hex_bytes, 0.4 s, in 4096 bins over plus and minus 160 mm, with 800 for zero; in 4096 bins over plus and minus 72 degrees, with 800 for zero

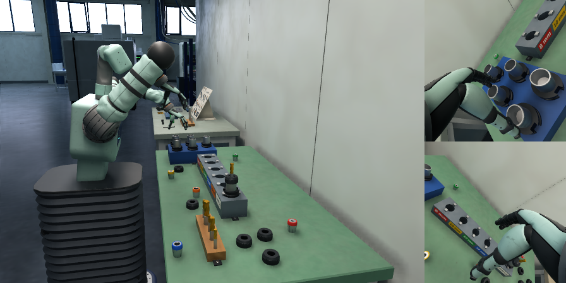R -172 210 1353, 0 100 0, 98 0 20, 81, tips 13 -10 103, 18 89 104, 3 90 105. L -202 393 1747, -1 100 0, -100 -1 5, 81, tips 13 10 103, 20 -89 104, 5 -89 105. Camera 576, 0 26 97, 100 -1 0

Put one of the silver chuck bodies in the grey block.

8068058028008008000008008008008008008008008008007AD8AAA898007FC9BA000800800800800800800800800800
